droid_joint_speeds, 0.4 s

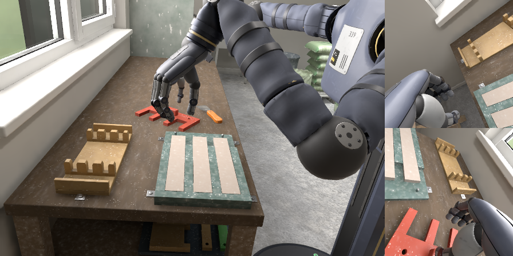R joints 91 49 -113 87 108 -33 -26, 594 -215 931, 0 -1 -100, 61 79 0, 55, tips 15 11 124, 21 82 125, 4 82 125, -13 82 122, -27 83 110. L joints 57 42 -34 111 47 -114 48, 528 266 1092, -19 2 -98, -96 -22 18, 27, tips 15 -26 125, 21 -68 125, 4 -68 125, -12 -69 122, -28 -70 109. Torso joints 745. Base. Camera 484 848 1325, 3 -91 -42, -100 -6 6

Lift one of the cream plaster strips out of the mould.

[0.06, -0.25, -0.11, 0.45, -1.69, 0.00, 2.41, 0.42, 0.000, 0.000, 0.000, 0.000, 0.000, 0.000, 0.000, 0.000, 0.000, 0.000, 0.000, 0.000, 0.000, 0.000, 0.000, 0.30, -0.56, -0.26, -0.70, -0.04, 0.01, -0.11, 0.72, 0.000, 0.000, 0.000, 0.000, 0.000, 0.000, 0.000, 0.000, 0.000, 0.000, 0.000, 0.000, 0.000, 0.000, 0.000, 0.002, 0.000, 0.000, 0.000]
